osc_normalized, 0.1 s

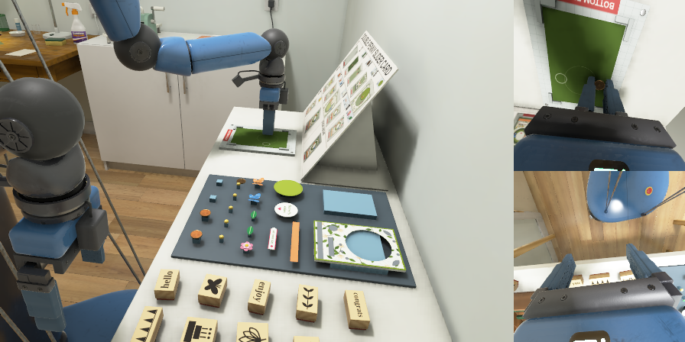R 230 -216 869, -8 0 -100, 0 100 0, 94. L 459 395 824, 0 0 -100, 7 100 0, 19. Base. Camera 461 -508 1226, -3 86 -52, 100 6 4

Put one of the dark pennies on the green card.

[0.000, 0.000, 0.000, 0.000, 0.000, 0.000, -1.00, -0.001, -0.003, -0.008, 0.000, 0.000, 0.000, 0.73, 0.000, 0.000, 0.000]
